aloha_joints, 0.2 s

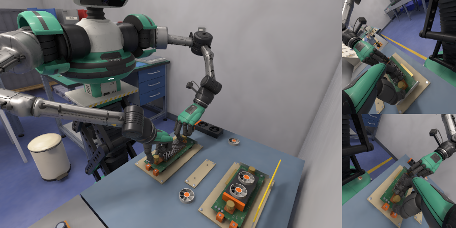R joints 86 48 -105 102 115 -49 -61, 406 -80 52, 0 0 -100, -17 99 0, 25, tips 15 27 124, 24 67 125, 6 67 125, -10 41 65, -22 39 59. L joints 87 48 -106 101 117 -51 -67, 405 87 53, 0 1 -100, 24 97 1, 26, tips 14 -27 124, 24 -68 125, 6 -68 125, -10 -41 66, -22 -39 59. Torso joints 317. Base. Camera 753 -405 471, -57 67 -47, 76 66 1
[1.523, 0.835, -1.843, 1.755, 2.049, -0.895, -1.166, 0.27, 0.014, -0.027, 0.124, 0.024, -0.068, 0.125, 0.006, -0.068, 0.125, -0.010, -0.041, 0.066, -0.022, -0.039, 0.059, 1.503, 0.841, -1.825, 1.777, 2.001, -0.847, -1.071, 0.26, 0.015, 0.027, 0.124, 0.024, 0.067, 0.125, 0.006, 0.067, 0.125, -0.010, 0.041, 0.065, -0.022, 0.039, 0.059, 0.317, 0.000, 0.000, 0.000]

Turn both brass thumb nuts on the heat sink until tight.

[1.640, 0.917, -1.999, 1.928, 1.834, -0.610, -0.659, 0.27, 0.015, -0.027, 0.124, 0.024, -0.068, 0.125, 0.006, -0.067, 0.126, -0.010, -0.041, 0.065, -0.021, -0.039, 0.059, 1.465, 0.724, -1.757, 1.614, 2.105, -1.118, -1.452, 0.27, 0.015, 0.026, 0.124, 0.024, 0.067, 0.125, 0.006, 0.068, 0.125, -0.010, 0.040, 0.066, -0.021, 0.039, 0.059, 0.317, 0.000, 0.000, 0.000]
